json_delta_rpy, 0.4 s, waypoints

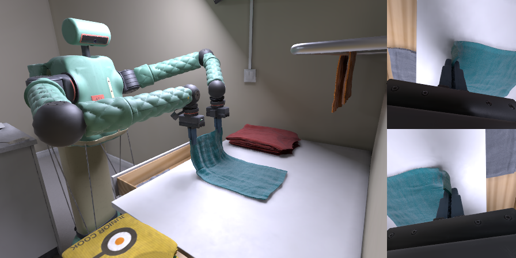R 670 26 954, 3 0 -100, -98 17 -3, 3. L 706 224 955, 3 -1 -100, 98 -17 3, 3. Base. Camera 1134 -758 1285, -48 83 -29, 87 49 -4

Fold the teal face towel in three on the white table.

{"right": {"position": {"x": -5.9, "y": 0.9, "z": -4.9}, "rotation": {"roll": 0.4, "pitch": 1.5, "yaw": 0.0}, "grip": 0.00}, "left": {"position": {"x": -5.8, "y": 1.5, "z": -5.2}, "rotation": {"roll": 0.4, "pitch": 1.6, "yaw": 0.0}, "grip": 0.00}}
